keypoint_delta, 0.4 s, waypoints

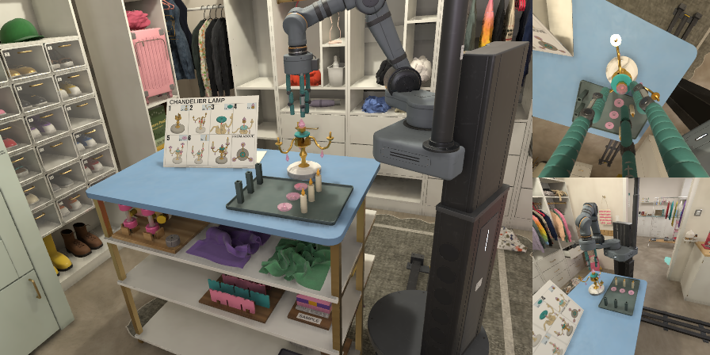R 92 357 1333, -1 100 0, 79 0 62, 47. Base. Camera 599, -4 41 91, 100 9 0

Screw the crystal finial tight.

R503559496505500505493500495 B500500500
